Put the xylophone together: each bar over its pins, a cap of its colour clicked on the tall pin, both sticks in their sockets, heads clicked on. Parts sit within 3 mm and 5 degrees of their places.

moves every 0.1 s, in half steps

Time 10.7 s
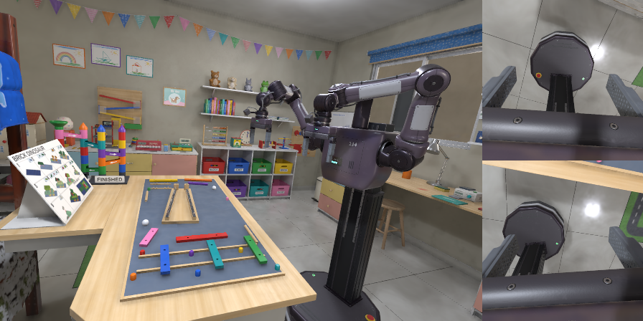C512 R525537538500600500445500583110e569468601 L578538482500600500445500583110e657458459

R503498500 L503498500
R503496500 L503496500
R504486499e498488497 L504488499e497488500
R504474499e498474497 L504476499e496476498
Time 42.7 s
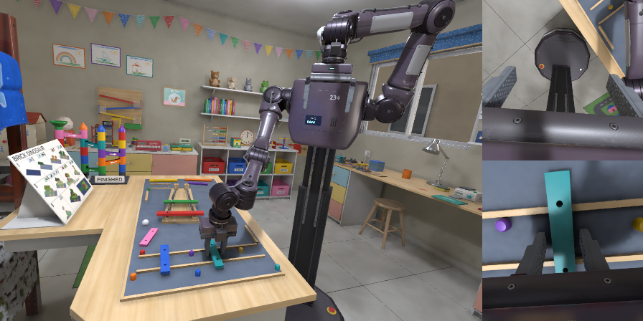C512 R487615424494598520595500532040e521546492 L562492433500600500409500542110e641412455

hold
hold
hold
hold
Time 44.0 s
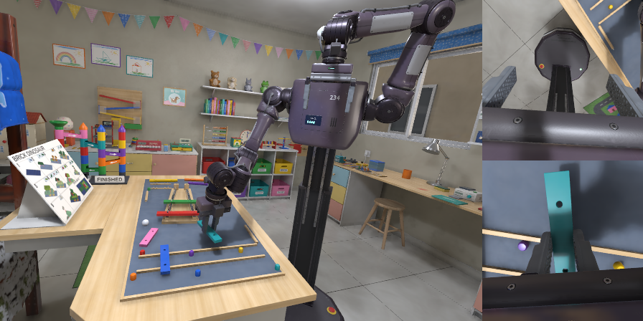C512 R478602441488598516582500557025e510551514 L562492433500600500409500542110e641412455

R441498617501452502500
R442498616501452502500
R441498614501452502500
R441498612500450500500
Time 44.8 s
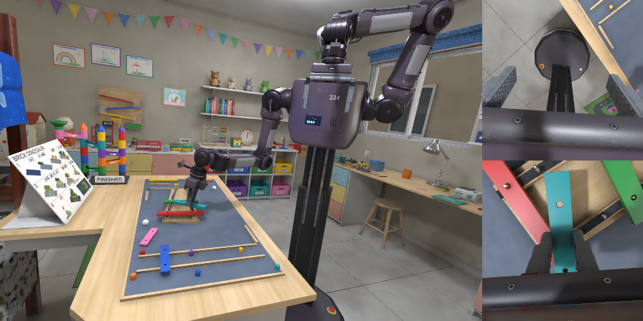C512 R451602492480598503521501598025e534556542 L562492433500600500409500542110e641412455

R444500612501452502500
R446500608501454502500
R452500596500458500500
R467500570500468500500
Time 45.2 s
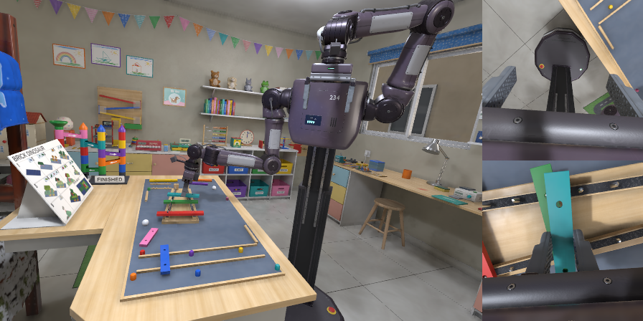C512 R439602516479598497486500599025e540557527 L562492433500600500409500542110e641412455

R481502542500480500500
R492500516500490500500
R500498503
hold
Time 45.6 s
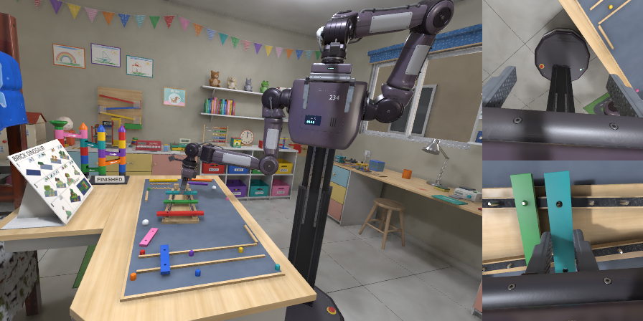C512 R436602522480598495476500597025e537557524 L562492433500600500409500542110e641412455

hold
hold
hold
R502496499
hold
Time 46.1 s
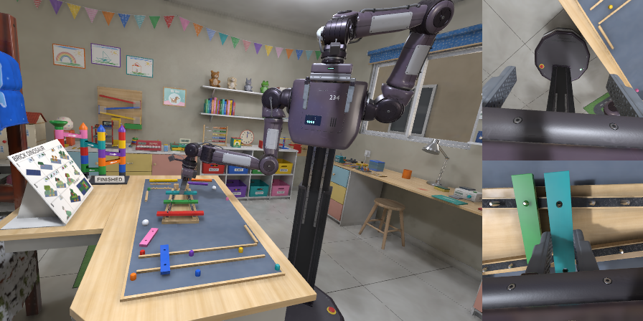C512 R436602521480598495477500597025e537557524 L562492433500600500409500542110e641412455

hold
R503498500
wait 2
R502508499
R502518499
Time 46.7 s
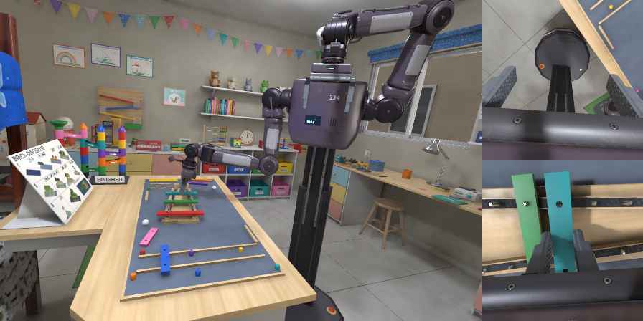C512 R436604521480598495477500597025e537557524 L562492433500600500409500542110e641412455

R502520499
R503520500
R503520500
R503518500
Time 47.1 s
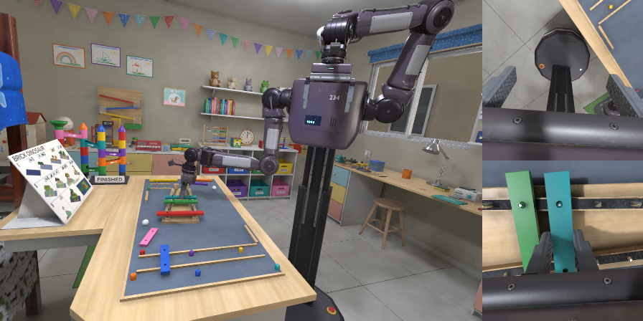C512 R436609521480598495477500597025e537557523 L562492433500600500409500542110e641412455

hold
R501500502
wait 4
R504498502
hold
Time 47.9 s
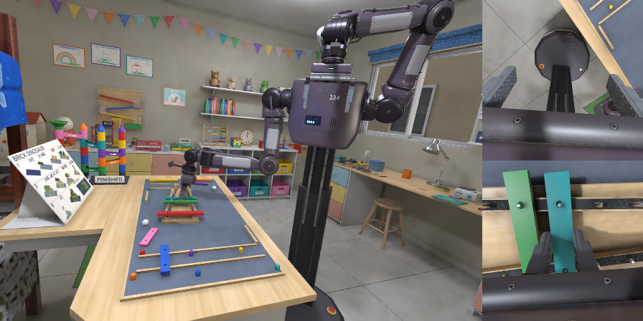C512 R436609521480598495477500597025e538557523 L562492433500600500409500542110e641412455

hold
hold
R501498502500500500510
R501498502500500500508
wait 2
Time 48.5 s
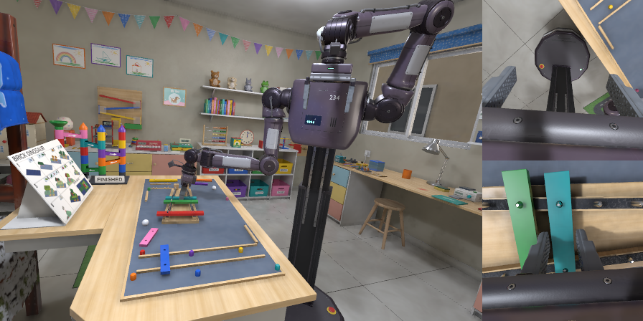C512 R436609521480598495477500597035e537557523 L562492433500600500409500542110e641412455

R503498500
hold
R503490500
R503474500
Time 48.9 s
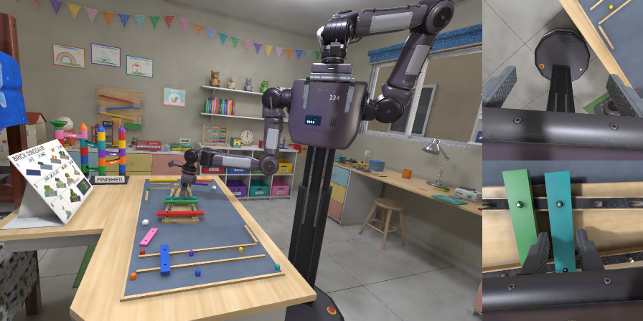C512 R436609521480598495477500597033e538557523 L562492433500600500409500542110e641412455

R500464483500492500500
R496464448500474500500
R491472414500458503500
R487488392500448503500
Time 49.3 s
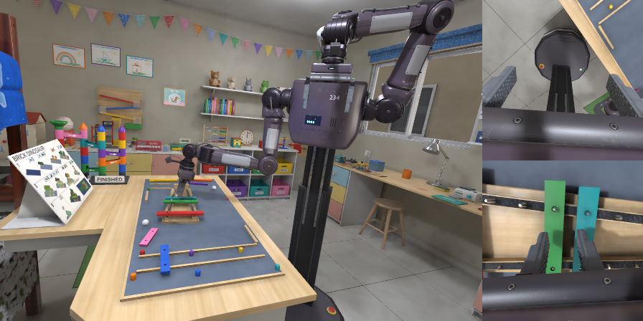C512 R435602510481598491459500591033e535557522 L562492433500600500409500542110e641412455

R487502382498442501500
R489504378497440502500
R489504378497442502500
R489504378497442502500
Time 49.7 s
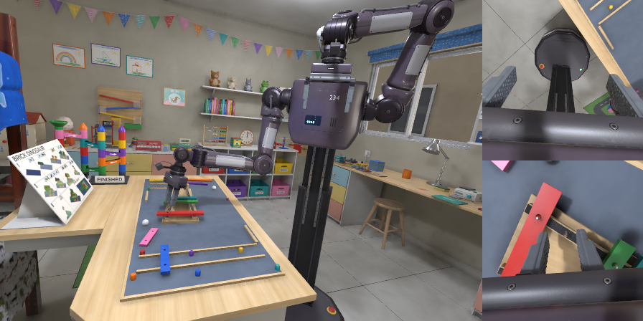C512 R432603484486597483424500565033e527556516 L562492433500600500409500542110e641412455

R488502381497442502500
R488504381497440502500
R489506386496442501500
R491506392497446500500
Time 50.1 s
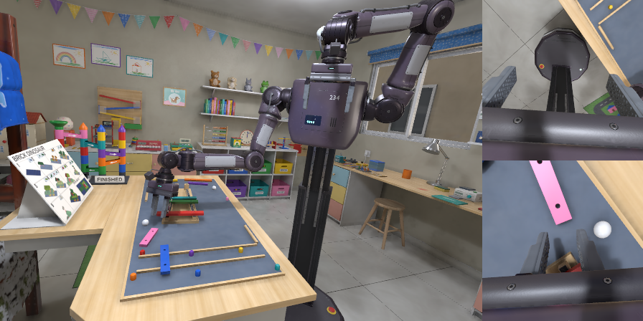C512 R429605457494597476403501525033e515550506 L562492433500600500409500542110e641412455

R494506412498458501500
R498506444498472501500
R501506472498484501500
hold
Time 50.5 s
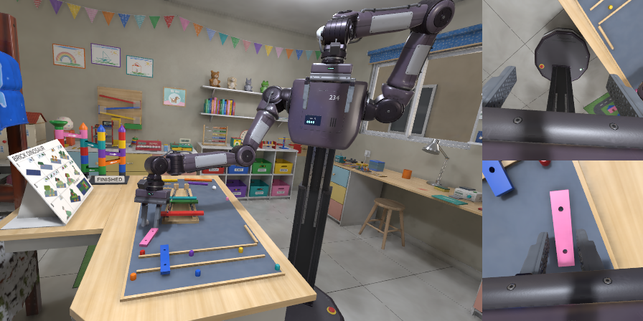C512 R427607443500597475400500501033e506545501 L562492433500600500409500542110e641412455

hold
hold
hold
R503508500499500498507
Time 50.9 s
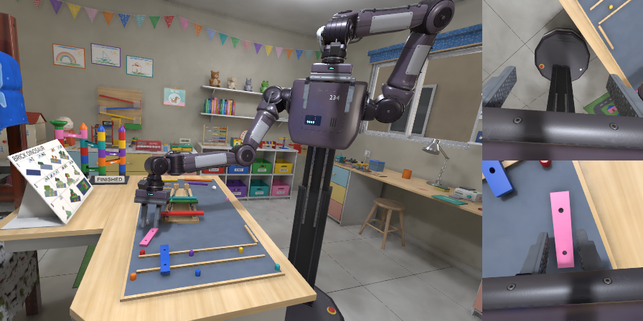C512 R427607443500597475400500500033e506545501 L562492433500600500409500542110e641412455

R503518500
R502528503
R502536503
R502532503
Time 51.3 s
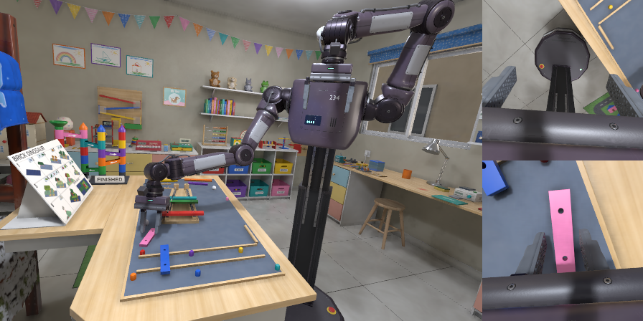C512 R427614443501597474400501500040e504544502 L562492433500600500409500542110e641412455

R501520502
R503508500
hold
R504498502
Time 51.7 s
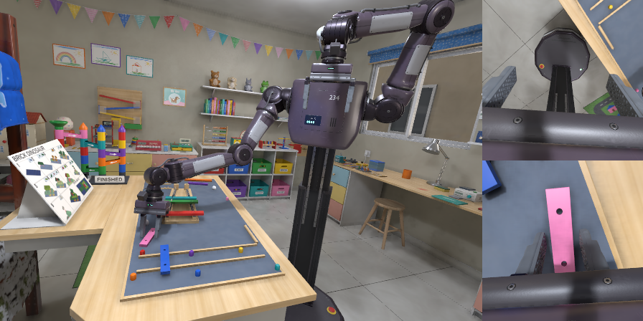C512 R427617443501597474400501500040e503544502 L562492433500600500409500542110e641412455

hold
hold
hold
R503496500498500501460
hold
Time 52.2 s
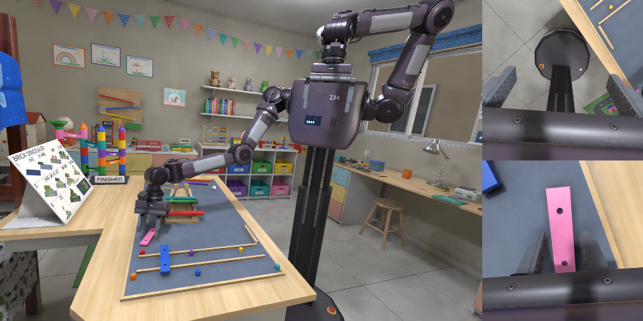C512 R427617443501597474400501500040e503544502 L562492433500600500409500542110e641412455

hold
hold
hold
hold
